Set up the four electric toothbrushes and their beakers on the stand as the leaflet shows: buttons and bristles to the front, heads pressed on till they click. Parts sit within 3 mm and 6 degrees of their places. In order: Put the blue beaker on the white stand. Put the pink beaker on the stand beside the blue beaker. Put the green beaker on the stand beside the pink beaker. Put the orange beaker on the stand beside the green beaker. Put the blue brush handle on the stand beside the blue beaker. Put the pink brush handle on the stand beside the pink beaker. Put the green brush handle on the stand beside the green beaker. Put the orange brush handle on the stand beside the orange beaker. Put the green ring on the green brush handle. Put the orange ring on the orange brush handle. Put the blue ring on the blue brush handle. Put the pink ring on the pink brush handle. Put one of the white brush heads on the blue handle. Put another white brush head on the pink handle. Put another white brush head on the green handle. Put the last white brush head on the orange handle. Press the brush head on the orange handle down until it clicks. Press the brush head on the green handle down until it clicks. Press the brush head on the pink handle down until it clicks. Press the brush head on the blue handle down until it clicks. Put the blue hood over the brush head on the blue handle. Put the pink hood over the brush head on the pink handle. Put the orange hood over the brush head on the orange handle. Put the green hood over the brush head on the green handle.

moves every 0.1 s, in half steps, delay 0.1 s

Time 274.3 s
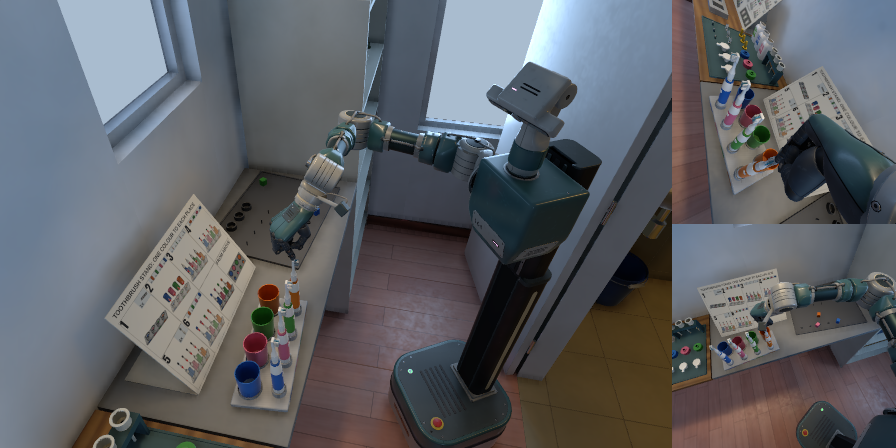C542 R473694433499600499418499443000t521543580i518544623m506543574r490540567l478538560e514660528

R502506500i499507502
R501490496i498510504
R502478482502502498500i498510504
R501470460i499507502
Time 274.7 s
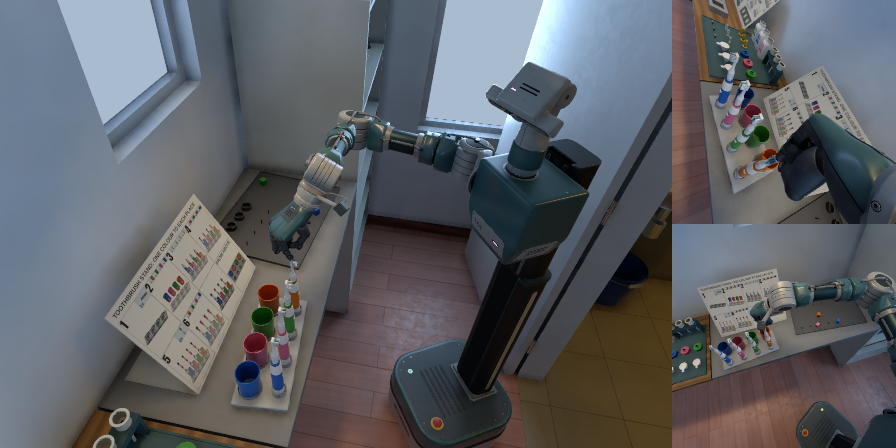C542 R473693433500600500418500443000t521544581i517550625m506543574r490540567l478538560e513660528

R498474440502500500500i500497499
R496484426i501496499e481486430
R497498430e486486439
R497506446e489498451
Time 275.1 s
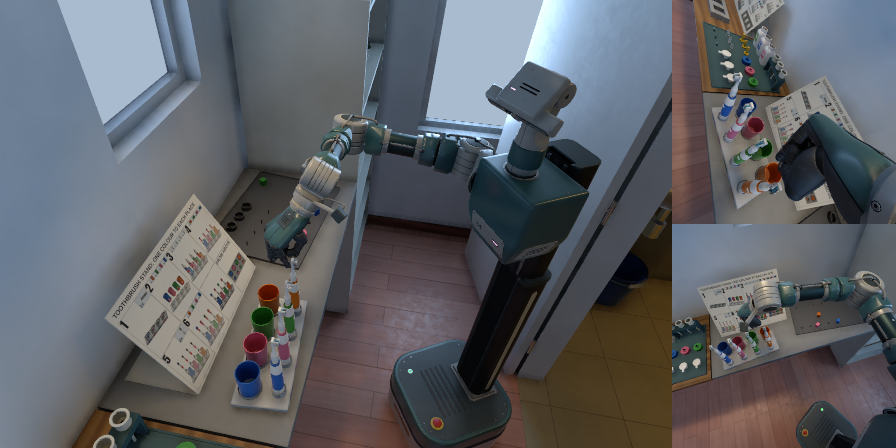C542 R472689421501600501418501443000t521544581i517548625m506543574r490540567l478538560e510657517

R499514466e494508471
R502518484
R501524494
R502524498
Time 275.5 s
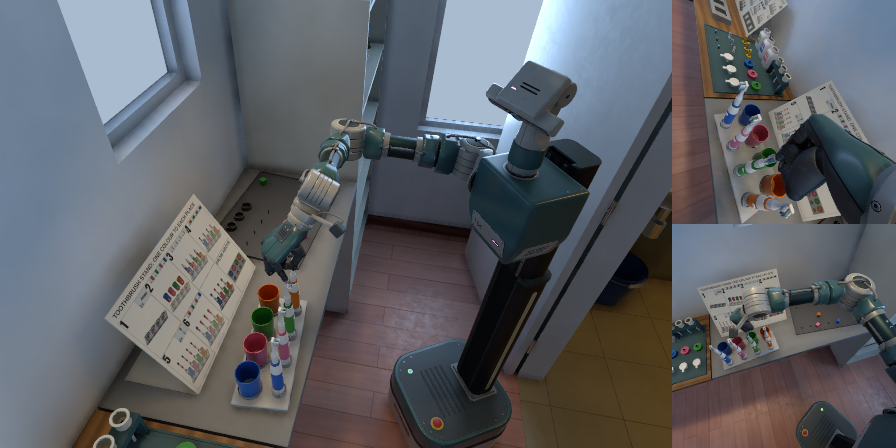C542 R471692415501600501418501443000t521544581i517548625m506543574r490540567l478538560e509657510

R504522499
R504520499
hold
Ri499505502
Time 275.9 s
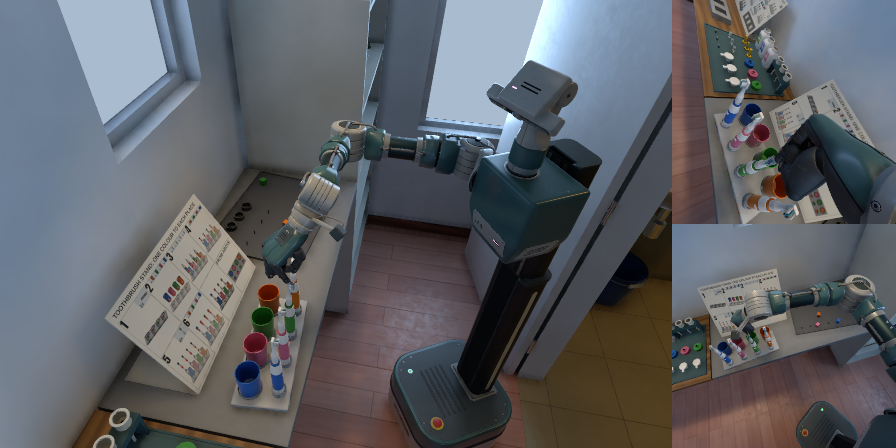C542 R471694415500600500418500443000t521544580i518544623m506543574r490540567l478538560e509658510

Ri498506502
R504500497i498506502
R503486496500500500500i498506502
R502476482i499505502
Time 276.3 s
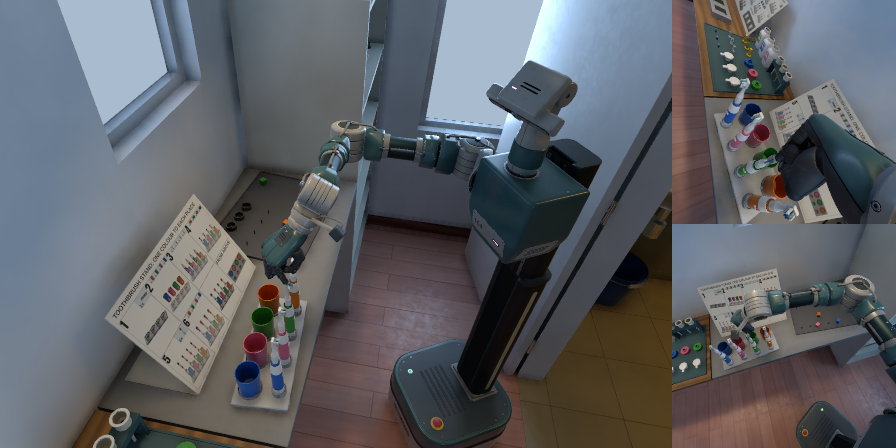C542 R471694414500600500418501443000t521544581i517548625m506543574r490540567l478538560e509658510

R501470460500500502500i499501500
R500476437i500498499
R498486424
R496498428e499494430
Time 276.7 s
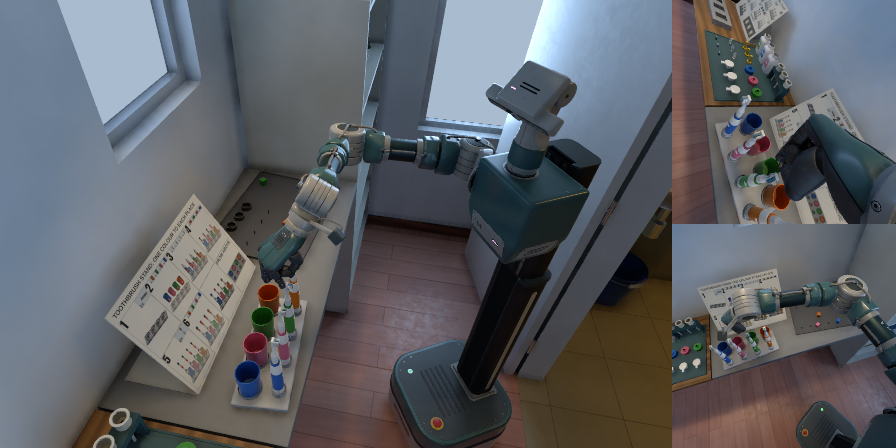C542 R471689405500600500417500443000t521544580i517547624m506543574r490540567l478538560e508656502

R499506444i500502501e501498445
R499512466i500502501e502504467
R502520486e500512486
R501520496e499512494
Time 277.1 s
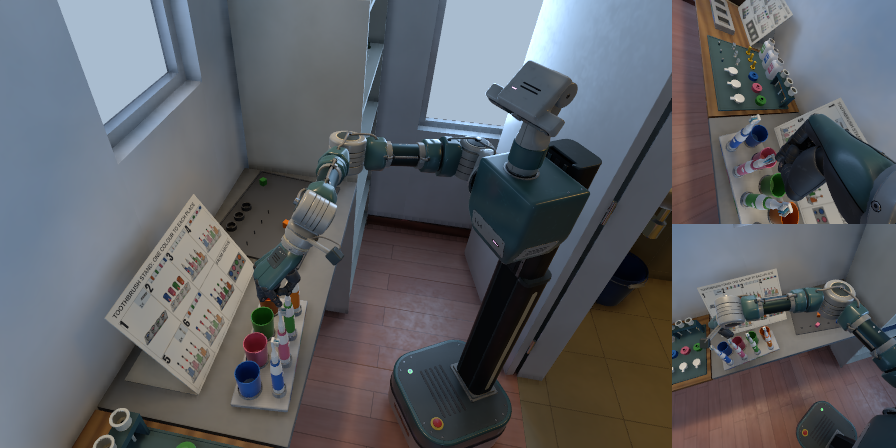C542 R470691395500600501418500443000t521544581i518547624m506543574r490540567l478538560e508655491

R504524497e500510500
R504526497
Ri499503501
R502516500i499504501
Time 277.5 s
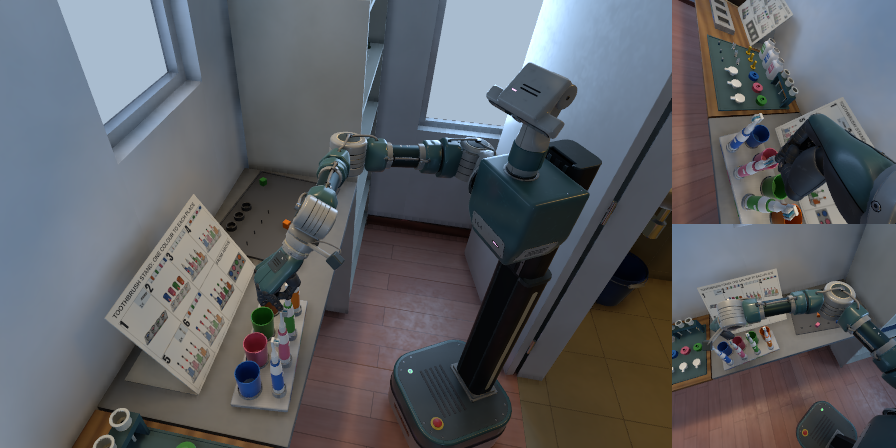C542 R470694395499600500418499443000t521544581i518545624m506543574r490540567l478538560e508656491

Ri499505502
Ri499504501
R504506497
R503492496
R502478482i499505502
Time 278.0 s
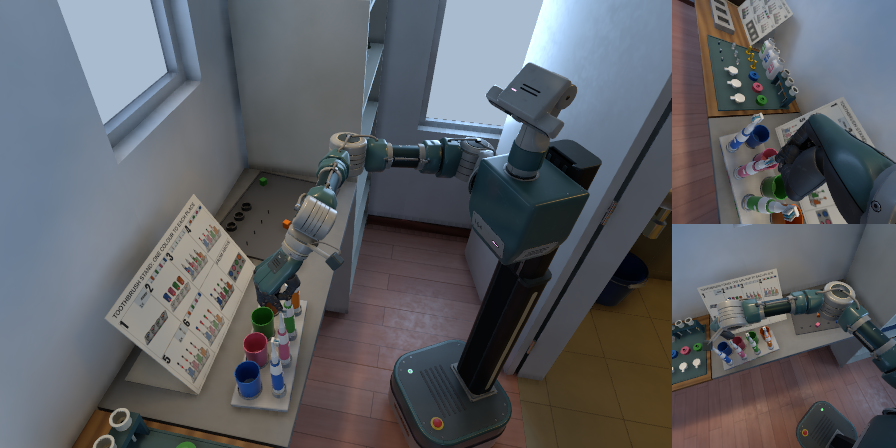C542 R470694395499600500418499443000t521544580i518545624m506543574r490540567l478538560e508657491

R501470460i499504501
R500474439500500500500i500502501
R498486426
R497498430i500501500
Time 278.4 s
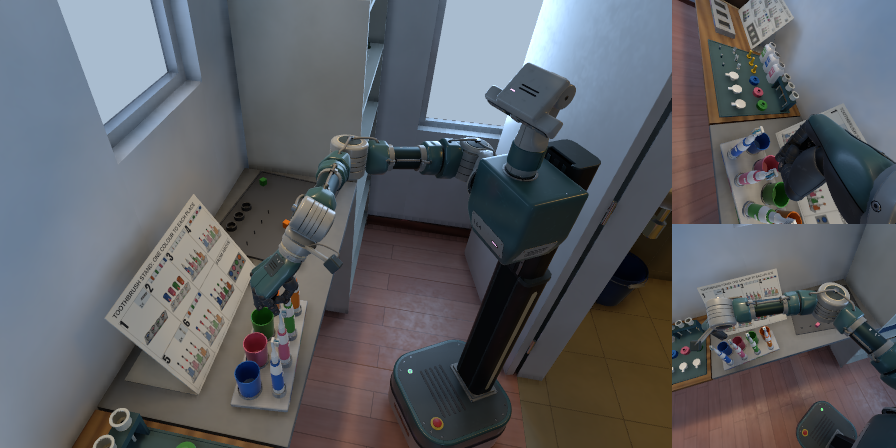C542 R469690388500600500417500443000t521544581i517547624m506543574r490540567l478538560e509654483

R499508444
R499514466
R500518484i500499500
R501522496i500498500
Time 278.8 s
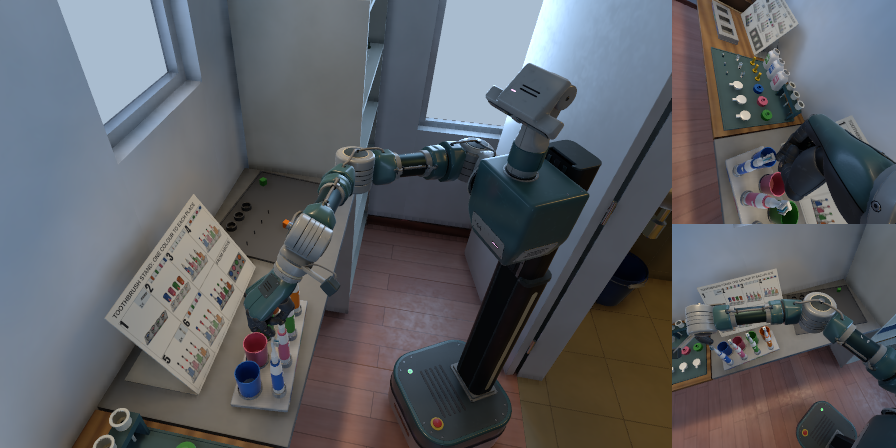C542 R468691376500600501418501443000t521544581i517548624m506543574r490540567l478538560e512655470

R504524497i500499500
R504526499
Ri499504502
Ri499506502
